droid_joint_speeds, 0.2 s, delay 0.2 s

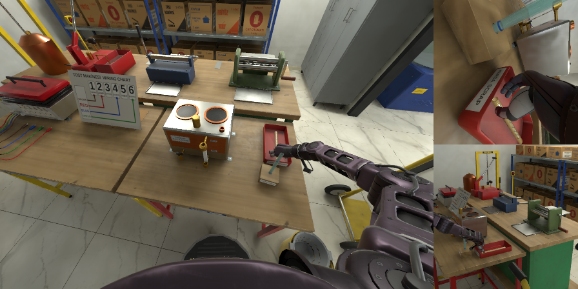R joints 54 57 -87 65 139 -31 -121, 534 -323 26, 46 -10 -88, 21 98 0, 26, tips 12 20 104, 20 59 105, 6 59 105, -9 34 54, -18 33 48. Torso joints 737. Base. Camera 126 -5 651, 61 -1 -79, -2 -100 0

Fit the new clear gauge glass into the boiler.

[0.82, 0.47, -0.54, 0.92, -0.79, 0.20, 1.68, 0.68, 0.000, 0.000, 0.000, 0.000, 0.000, 0.000, 0.000, 0.000, 0.000, 0.000, -0.005, 0.006, 0.000, 0.000, 0.000, 0.000, 0.000, 0.000, 0.00]
